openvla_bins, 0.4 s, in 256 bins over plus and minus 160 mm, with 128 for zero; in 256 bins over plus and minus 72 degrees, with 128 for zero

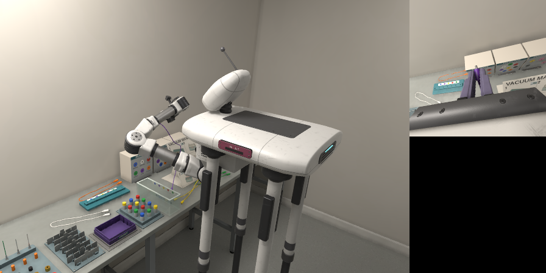R -267 -88 1713, -65 38 66, 61 -25 75, 11. Base. Camera 966, 6 -93 -35

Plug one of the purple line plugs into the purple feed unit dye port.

115 194 167 121 131 120 0 128 128 128
